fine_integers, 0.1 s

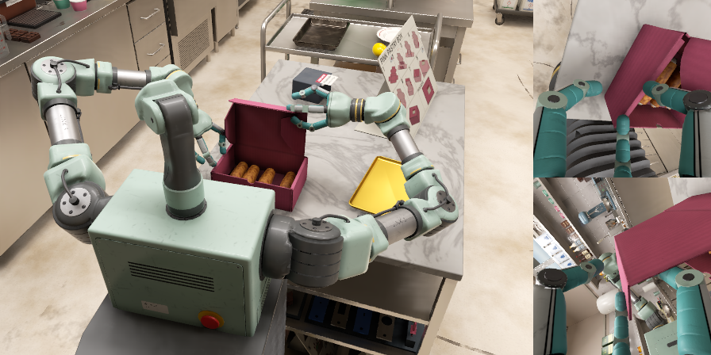R 552 -88 234, 5 99 -13, -85 -2 -53, 50, tips 0 -34 147, 28 18 146, -29 15 146. L 479 129 85, -1 -37 -93, 81 -55 21, 54, tips 0 37 145, 31 -18 147, -27 -14 143. Base. Camera -523 -270 867, 76 18 -62, 23 -97 0
55159,-8766,23393,-15076,8851,7088,5042,0,-3395,14687,2817,1791,14631,-2864,1492,14582,47941,12930,8520,24959,12668,-2529,5350,0,3724,14496,3124,-1808,14659,-2743,-1427,14329,0,0,0

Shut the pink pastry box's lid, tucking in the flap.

55477,-8698,22754,-15122,8966,7144,5614,0,-3389,14691,3832,1017,14633,-2574,2372,14615,47734,12974,6764,25244,13037,-2763,5747,0,3676,14608,3095,-1804,14660,-3227,-1867,14633,-4,4,2
